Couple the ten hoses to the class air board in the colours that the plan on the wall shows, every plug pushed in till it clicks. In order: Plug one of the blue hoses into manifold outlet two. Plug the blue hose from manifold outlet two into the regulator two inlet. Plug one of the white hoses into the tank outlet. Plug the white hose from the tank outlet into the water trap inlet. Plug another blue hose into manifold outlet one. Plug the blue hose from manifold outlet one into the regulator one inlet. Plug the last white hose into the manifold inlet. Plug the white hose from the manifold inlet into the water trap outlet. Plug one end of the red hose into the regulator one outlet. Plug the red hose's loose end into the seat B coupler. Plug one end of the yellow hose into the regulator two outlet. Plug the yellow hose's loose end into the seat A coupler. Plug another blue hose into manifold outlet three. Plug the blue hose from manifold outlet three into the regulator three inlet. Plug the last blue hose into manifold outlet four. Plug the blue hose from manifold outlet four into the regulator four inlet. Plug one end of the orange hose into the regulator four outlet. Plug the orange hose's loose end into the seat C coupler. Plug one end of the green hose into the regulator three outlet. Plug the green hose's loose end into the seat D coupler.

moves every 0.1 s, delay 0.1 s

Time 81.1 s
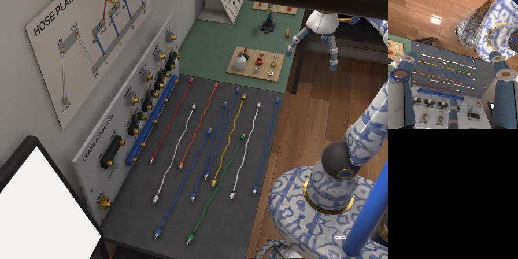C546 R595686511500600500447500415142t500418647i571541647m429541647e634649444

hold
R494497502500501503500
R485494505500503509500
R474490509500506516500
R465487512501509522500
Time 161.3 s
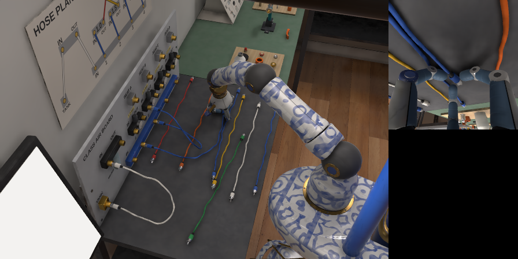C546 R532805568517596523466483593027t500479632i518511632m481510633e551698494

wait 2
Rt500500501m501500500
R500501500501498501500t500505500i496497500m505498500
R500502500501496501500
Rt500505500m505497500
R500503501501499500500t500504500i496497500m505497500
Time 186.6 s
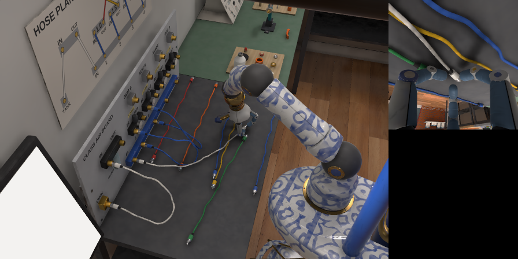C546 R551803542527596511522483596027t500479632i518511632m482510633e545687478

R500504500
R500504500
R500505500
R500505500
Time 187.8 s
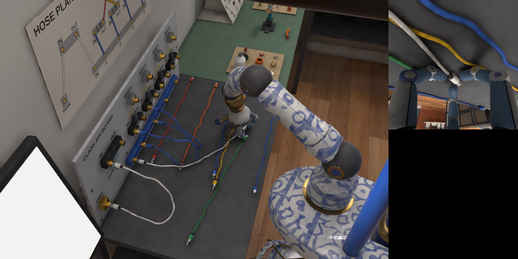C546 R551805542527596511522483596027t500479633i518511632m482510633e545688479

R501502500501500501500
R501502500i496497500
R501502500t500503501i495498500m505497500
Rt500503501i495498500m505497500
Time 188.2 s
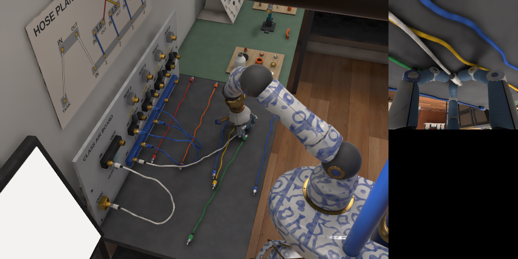C546 R551806542526596512522482596017t500484632i515509633m486508633e545688479

Rt500498501i499500500m501500499
Rt500503497i492495494m509496493
Rt500509492i484490486m517492485
Rt500514489i479487481m522489480
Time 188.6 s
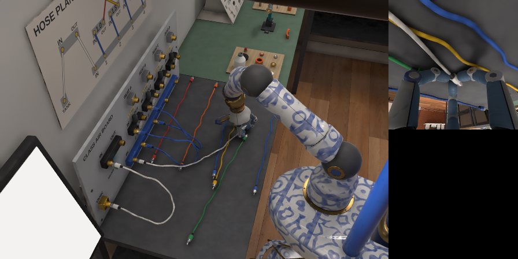C546 R551806542526596512522482596013t500485631i514508632m487505632e545688479

Rt500513492i480489484m520491483
R500496500t500508496i485489490m514498491
R500492500
R500488500m513500492
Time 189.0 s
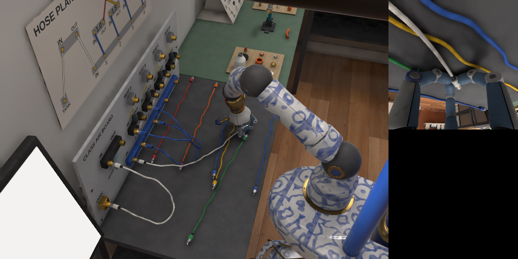C546 R551805542526596512522482596008t500489629i510511631m491498629e545687479

R500485500
R500482499
R500481500
R501488500
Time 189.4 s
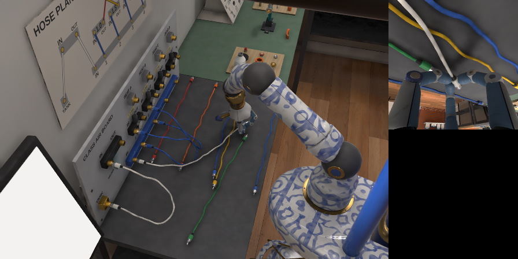C546 R551799542526596512522482596008t500489629i510511631m491498629e547683476

hold
hold
hold
R500489499
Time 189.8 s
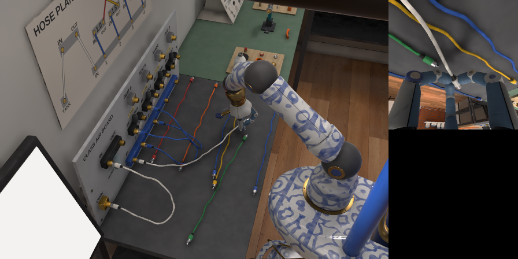C546 R551797542526596512522482596008t500489629i510511631m491498629e547682476

R498477498
R492468491500499500500
R484465483500496500500
R474466472499487500500t500509495i485487487m515499490
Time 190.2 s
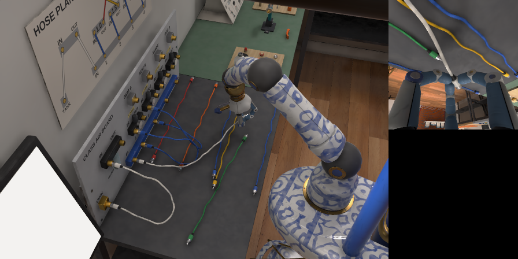C546 R548785539525596513520482596008t500489629i510511631m491498629e550675469

R467469463499478500500t500510493i483486484m517498487
R462473457500471500500t500511492i481484482m519497485
R461476455500469501500i482484483
R460478455499468501500
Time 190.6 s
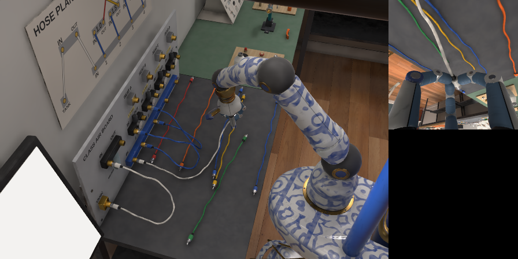C546 R535774525519596520488482598007t500489629i509511631m491498629e553666458

R459478455498467500500t500511492
R459478455499467500500
R459478455499467501500
R460478455498467501500
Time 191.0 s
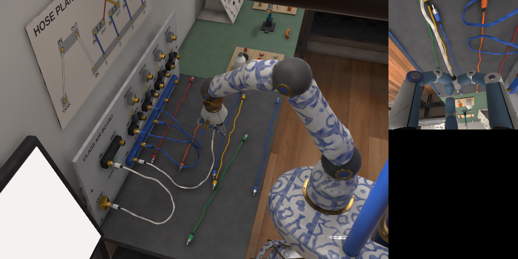C546 R515764503506596526440482578007t500489629i509511631m491497629e563657445

R460478456498468501500
R459477456498468501500
R460478456498467500500
R460478456498467500500
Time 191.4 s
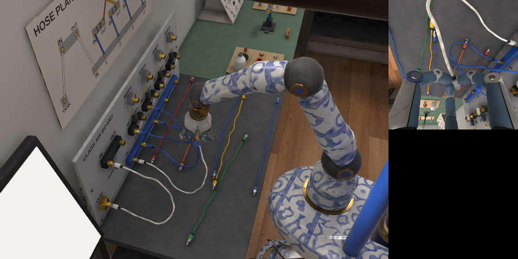C546 R497754485493597524411484542007t500489629i509511631m491497629e566654441

R460477456498467500500
R462473457498468500500
R464472461498468500500
R466477477498469501500
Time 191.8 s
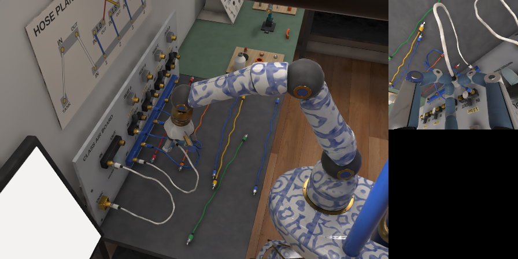C546 R481743467484597517401485496007t500489629i509511631m491497629e565655440

R466486495499472501500i484483483
R462505508499481500500
R459521513499490500500
R460525513
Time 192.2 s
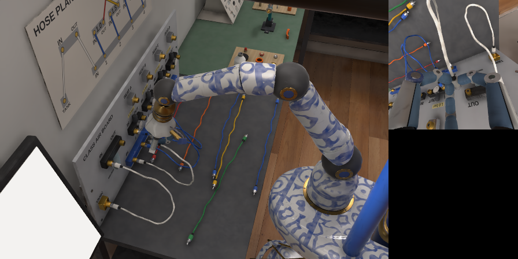C546 R465744468481598510407485468007t500489629i509511631m491497629e554663445

R466520512
R472513510
R478509508
R488504505
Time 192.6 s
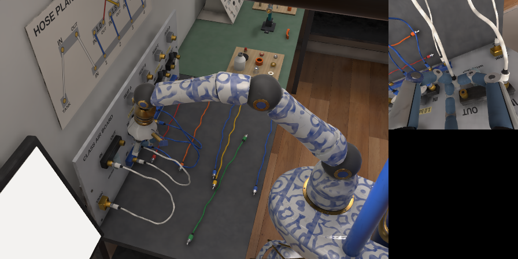C546 R452750472481598510407485467007t500489629i509511631m491497629e543674448

R496501502
Rt500508494i488484488m515501490
Rt500507495i490485490m513502492
hold
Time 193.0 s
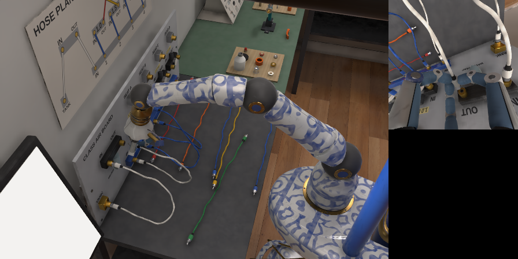C546 R451750472480598510407484467007t500489629i510511631m491497629e542675448

R499500501500497499500
R497500501499494498500
R496500501499493497500
R496500500499493497500
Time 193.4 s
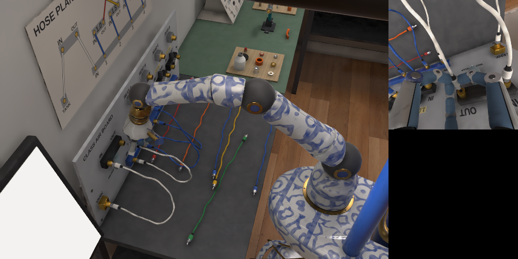C546 R451750473481598508408486463007t500489630i510511631m491497629e541677449

R496500500
R496500502500498499500
R495500502
R494500502
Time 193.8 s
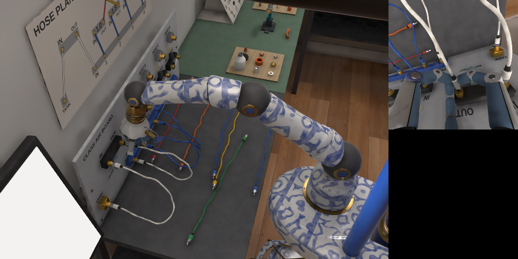C546 R449750473484598507410488457007t500489630i510511631m491497629e538681451

R494500502
R492499502t500509494i487484487m515502491
R490500502t500511493i485484485m517501489
R489501502t500513491i483484482m518501487
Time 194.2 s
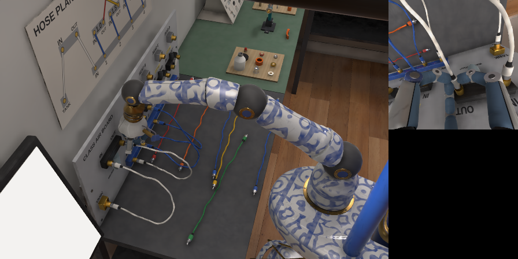C546 R447750474484599507410489458008t500487630i511509631m491496629e536685452

R489501502i481486483m518499486
R489502502i481487483
R492501501
hold
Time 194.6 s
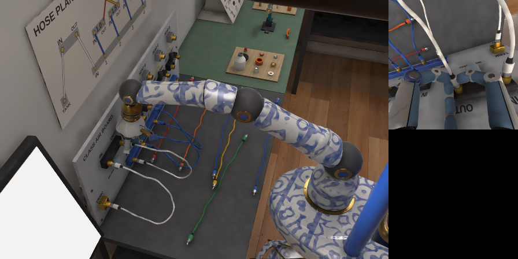C546 R446750474484598507410488458008t500486630i511508631m492495629e534687452

R496501500
R500501499
R502501498
R502501499
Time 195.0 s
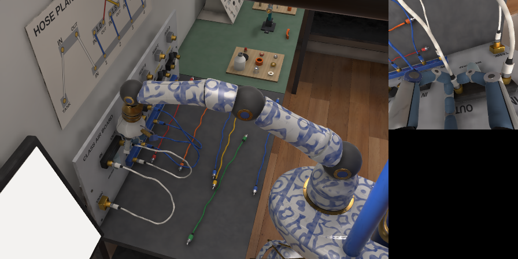C546 R446750474483598507410488458008t500488630i510510631m492496629e536684452

R501500499
hold
Rt500509495i487486488m514500490
Rt500507496i489487489m513501491
